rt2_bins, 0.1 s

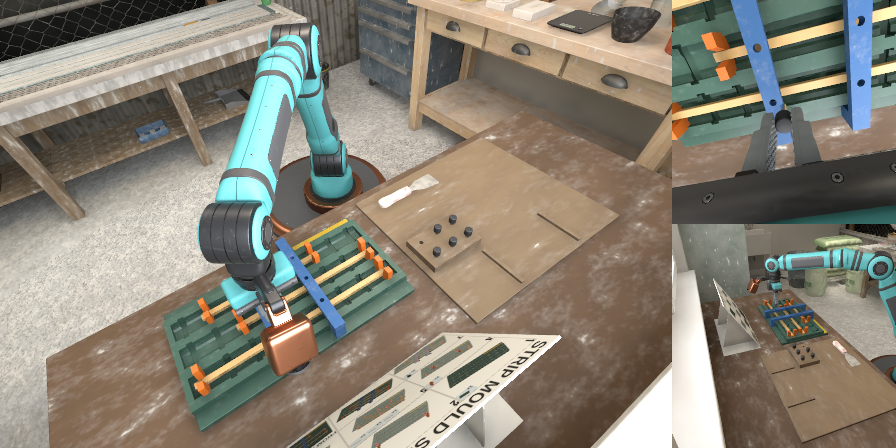R 502 -701 123, 0 1 -100, 36 93 1, 16. Base. Camera 822 -851 695, -45 50 -74, 80 59 -9

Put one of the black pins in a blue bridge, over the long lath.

0 128 128 128 128 128 128 255 128 128 128
